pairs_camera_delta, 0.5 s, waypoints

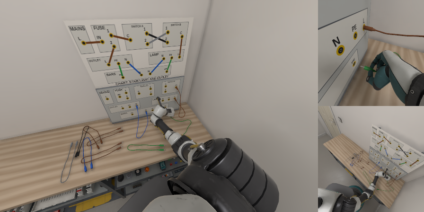R 76 61 949, -14 32 94, 96 -19 21, 0, tips 18 35 106, 19 55 108, 6 45 62, -10 43 56, -22 42 51. Base. Head -43 43. Camera 750, 0 -73 -68

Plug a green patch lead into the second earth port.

position x=-4 y=-12 z=+11 rotation rx=-0.4 ry=+2.3 rz=+1.7 grip=+1 thumb thumb_x=+0 thumb_y=+8 thumb_z=-4 index index_x=+2 index_y=-8 index_z=-5 middle middle_x=+0 middle_y=+0 middle_z=+0 ring ring_x=+0 ring_y=+0 ring_z=-1 little little_x=+1 little_y=-1 little_z=+1 | base forward=+0 left=+0 turn_left=+0.0 | head pan=-0.1 tilt=+0.0
